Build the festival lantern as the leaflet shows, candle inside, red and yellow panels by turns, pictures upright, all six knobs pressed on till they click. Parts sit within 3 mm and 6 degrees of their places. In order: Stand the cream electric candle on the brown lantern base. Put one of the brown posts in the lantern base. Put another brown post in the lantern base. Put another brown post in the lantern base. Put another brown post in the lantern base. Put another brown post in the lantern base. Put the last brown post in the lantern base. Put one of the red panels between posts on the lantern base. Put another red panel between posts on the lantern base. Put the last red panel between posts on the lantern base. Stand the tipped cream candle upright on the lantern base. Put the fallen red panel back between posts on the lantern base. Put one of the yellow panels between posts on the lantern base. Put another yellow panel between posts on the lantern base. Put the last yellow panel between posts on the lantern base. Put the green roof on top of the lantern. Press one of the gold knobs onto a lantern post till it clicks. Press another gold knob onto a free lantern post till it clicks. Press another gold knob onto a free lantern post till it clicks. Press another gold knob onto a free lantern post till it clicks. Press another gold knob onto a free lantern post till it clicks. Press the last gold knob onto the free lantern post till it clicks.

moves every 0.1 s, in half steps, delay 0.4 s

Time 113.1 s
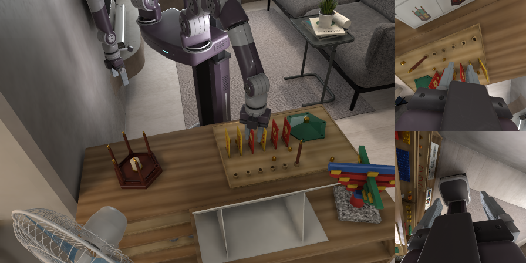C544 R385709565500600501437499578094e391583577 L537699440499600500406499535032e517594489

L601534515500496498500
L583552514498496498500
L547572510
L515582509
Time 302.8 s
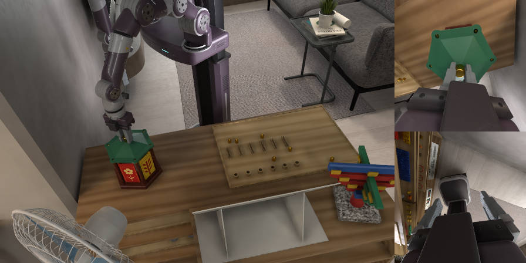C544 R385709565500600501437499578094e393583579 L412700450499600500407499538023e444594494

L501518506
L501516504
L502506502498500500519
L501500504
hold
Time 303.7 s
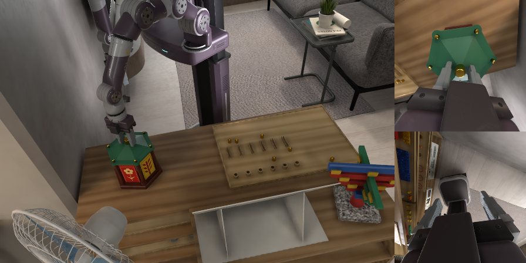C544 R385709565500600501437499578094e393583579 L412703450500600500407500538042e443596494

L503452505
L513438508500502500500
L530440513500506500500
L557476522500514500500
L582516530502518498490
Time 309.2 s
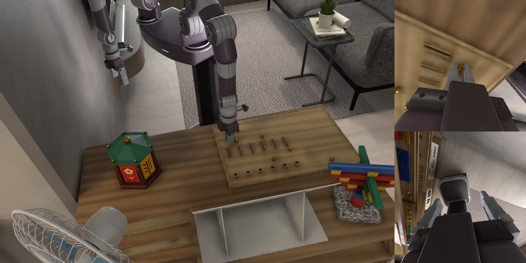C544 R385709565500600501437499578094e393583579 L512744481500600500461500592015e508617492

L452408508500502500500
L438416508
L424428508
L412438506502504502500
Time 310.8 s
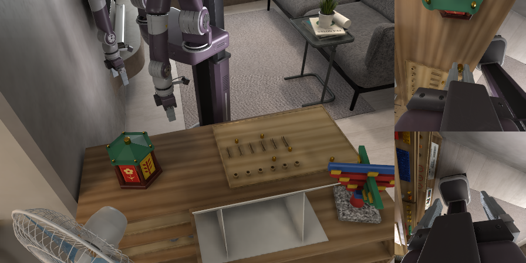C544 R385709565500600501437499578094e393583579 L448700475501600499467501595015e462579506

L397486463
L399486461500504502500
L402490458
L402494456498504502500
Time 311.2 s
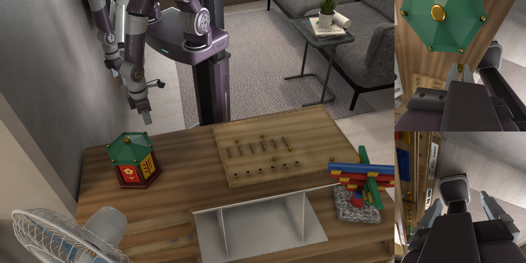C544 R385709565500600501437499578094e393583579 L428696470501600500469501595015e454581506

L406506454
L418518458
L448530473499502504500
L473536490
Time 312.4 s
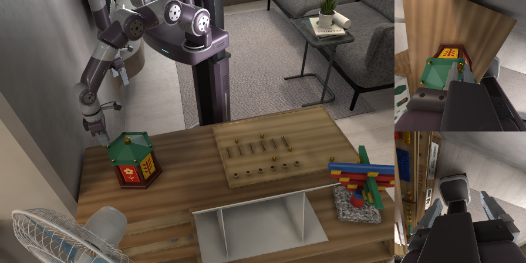C544 R385709565500600501437499578094e393583579 L391702452500600500474500597015e433606496

hold
L503500507
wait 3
L503500507
L503502509
L501508508
L501516506
L501520504
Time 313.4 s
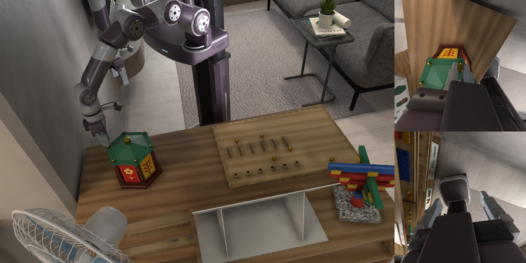C544 R385709565500600501437499578094e393583579 L391703452500600500474500597015e433606497

L503520505
L503516505
L501512504
L503512507
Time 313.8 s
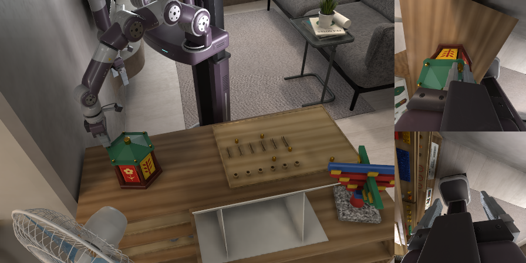C544 R385709565500600501437499578094e393583579 L391706453500600500474500597015e432608496

hold
L503512505500500498500
hold
hold
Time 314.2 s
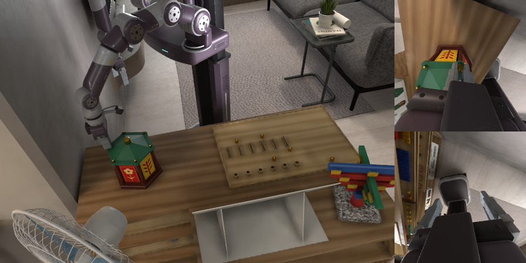C544 R385709566500600501437500578094e393583579 L391707452499600500474500597015e432610496

hold
L505500509
L505492509
L503490507
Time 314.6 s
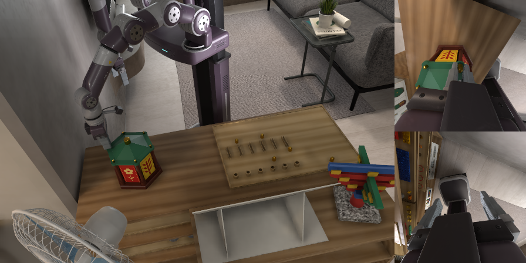C544 R385710565500600501437499578094e393583579 L391707452500600500474500597015e432610496

hold
hold
hold
hold
L501502504
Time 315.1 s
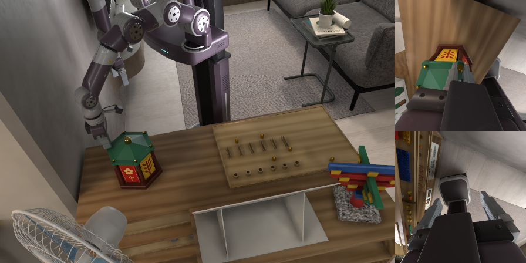C544 R385710565500600501437499578094e393583579 L391706452500600500474500597015e432609496

L501504504
L501504504
L503502505500500500514
L503500505500500500510
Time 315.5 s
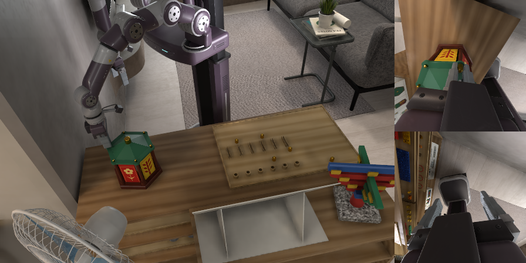C544 R385709565500600501437499578094e393583579 L391706453500600500474500597015e432608496

hold
hold
hold
hold
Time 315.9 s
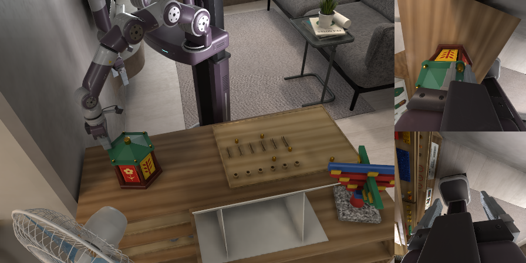C544 R385709565500600501437499578094e393583579 L391707452500600500474500597028e432609496

L503480507
L507456507
L525436510500492500500
L548430514500484500500
L576450521500476500500
L597478524500468498507
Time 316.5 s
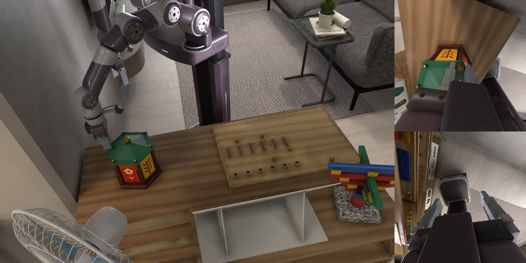C544 R385710565500600501437499578094e393583579 L391706452500600500474500597025e433608496

L607498528500464498500
L607508528500464498500
L609512528500464498500
L609512528500464498500
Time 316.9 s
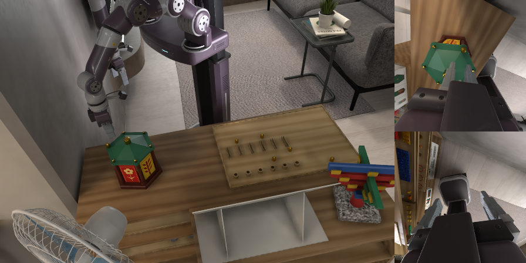C544 R385709565500600501437499578094e393583579 L403693455499600500461500592025e443590500

L607512528500466498500
L609512530500464498500
L609514530500464500500
L607514528500464500500
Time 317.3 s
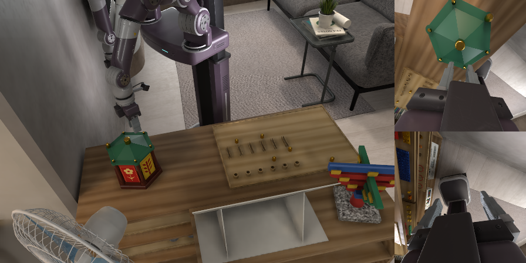C544 R385710565500600501437499578094e393583579 L427694460500600499438500578032e455583502

L609514528500464498500
L607514528500464498500
L607518528500464498500
L607520528500466498500
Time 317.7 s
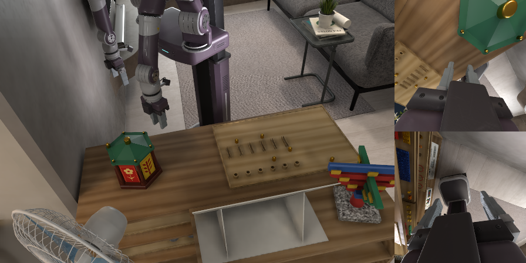C544 R385709565500600501437499578094e393583579 L447697464499600499421500562032e464580503

L605524527500466498500
L603528527500466498500
L601534527500466498500
L601542527500466498500
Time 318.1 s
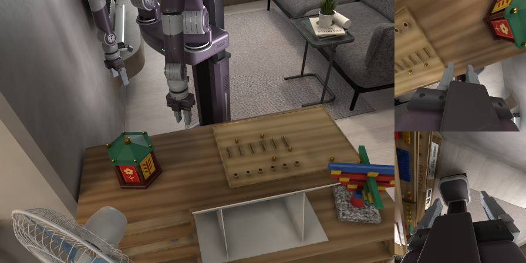C544 R385709565500600501437499578094e393583579 L473700470499600500407499536032e480579502

L597550524500468498500
L591558523500470498500
L582570521498472498500
L570580520498476498500
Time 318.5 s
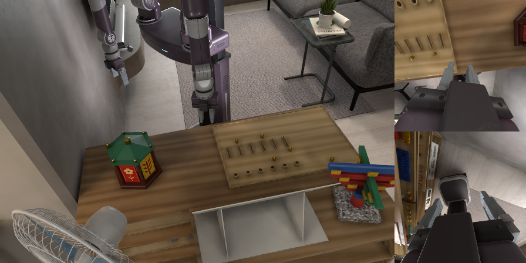C544 R385709565500600501437499578094e393583579 L495707475499600500401499511032e494584499

L550584516500484498500
L533584511500490500500
L517568507498494500500
L506546503
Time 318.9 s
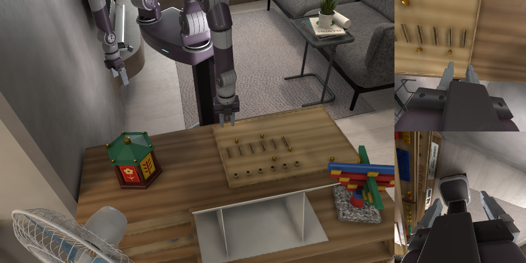C544 R385709565500600501437499578094e393583579 L513721479500600500401500490032e510596495

L502526502
L500512502
L502504502
L502502502
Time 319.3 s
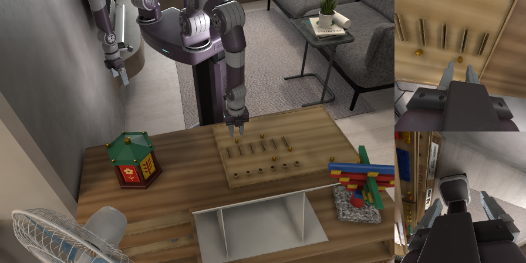C544 R385709565500600501437499578094e393583579 L519735480500600501401500483032e515608492

hold
hold
hold
hold
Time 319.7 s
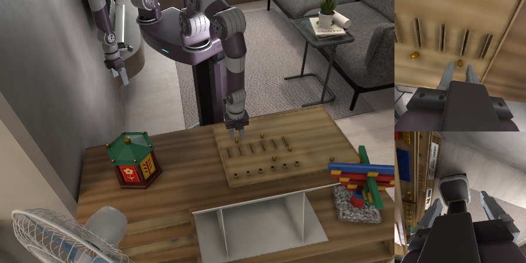C544 R385710565500600501437499578094e393583579 L519739480500600500401501483032e515612491

L500500500
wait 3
L502510502e499520482
Re502506486 L502520500e505528472
Re506506489 L502522500e507532471
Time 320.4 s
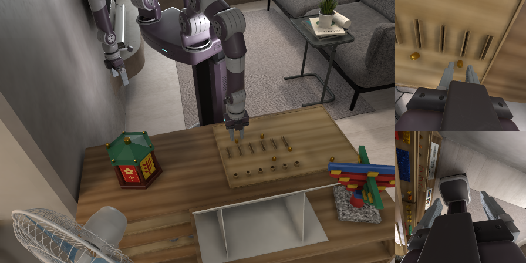C544 R385709565500600501437499578094e393583579 L519739480501600500401501483032e515612491

Re508506491 L500520500498500502500e505528472
L500512500
hold
L501500504500500500500
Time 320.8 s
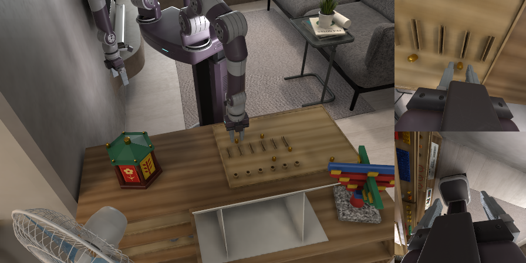C544 R385710565500600501437499578094e393583579 L520742479500600500401500483032e516614489

L499500504500500500468
hold
hold
hold
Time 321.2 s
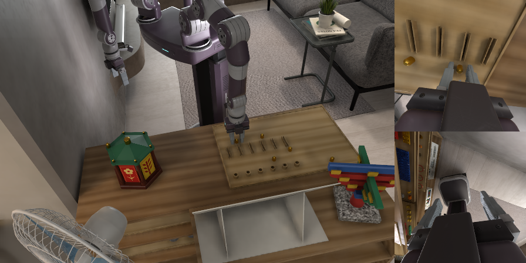C544 R385710565500600501437499578094e393583579 L520744479500600500401500483032e518617486

L501498504
hold
hold
hold
Re511508498 L502480502
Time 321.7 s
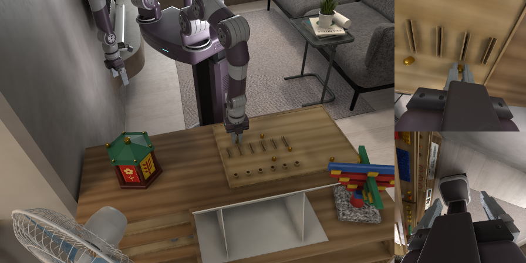C544 R385710565500600501437499578094e393583579 L519744479500600500401500483015e518617486

L497456504
L480434509
L457424513
L434432518
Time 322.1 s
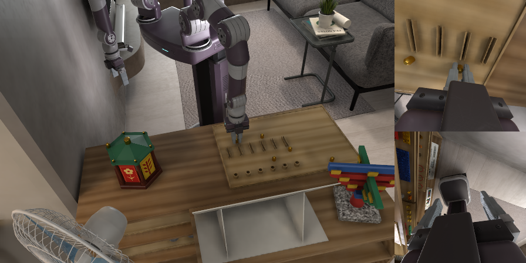C544 R385710565500600501437499578094e393584580 L519743479500600499401500483015e518615487

L418446521502498500500
L407456521
L403462521
L400466516
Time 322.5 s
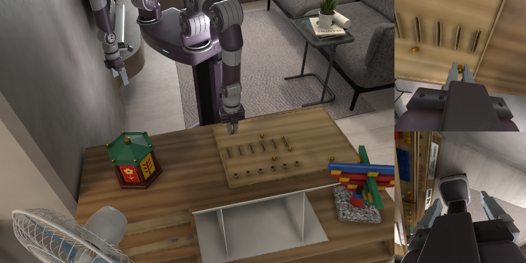C544 R385709565500600501437499578094e394584581 L511727481500600499401500483015e509600489

L398468514
L399472510500498502500
L399474508
Re500506488 L398476504e420492529
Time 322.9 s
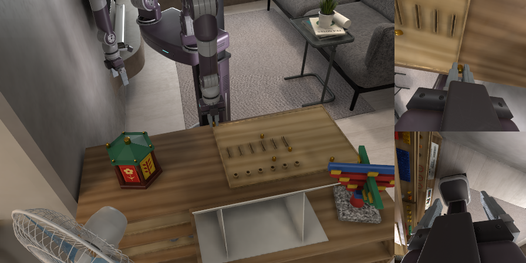C544 R385710565500600501437499578094e394584581 L493719484501600500402501482015e495593490

Re498506488 L397478497e429496539
L398476491500498500500
L396474489
L396478489
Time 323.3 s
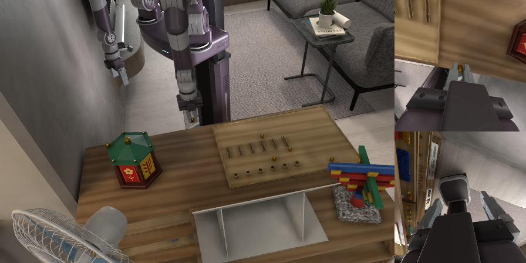C544 R385710565500600501437499578094e394584580 L468713485500600500402500481015e471585495

L395480483
L398480481500498502500
L398478479
L399478475
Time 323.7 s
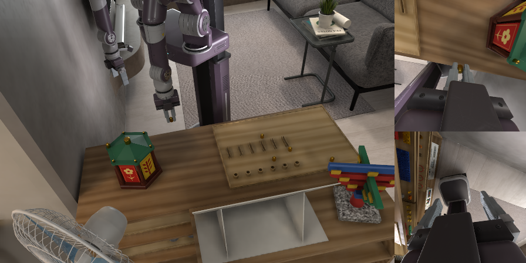C544 R385709565500600501437500578094e394584580 L449708483501600500402501480015e460583502

L401480472500498500500
L406480470
L413482472
L433490477
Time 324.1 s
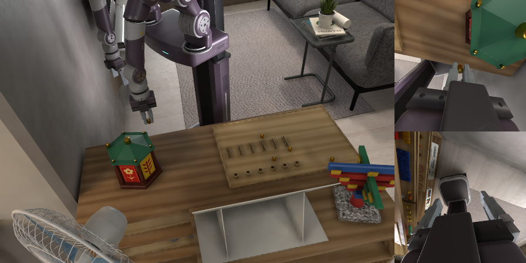C544 R385709565500600501437499578094e394584580 L424703477500600500402500479015e447584506

L458498487
L478506496
L494514501
L502514502
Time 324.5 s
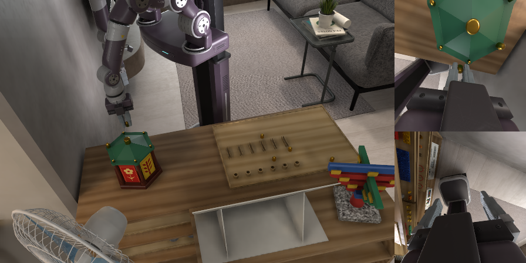C544 R385710565500600501437500578094e394584580 L407700471501600500402501478015e441588506

L501508504
L501504504
hold
hold
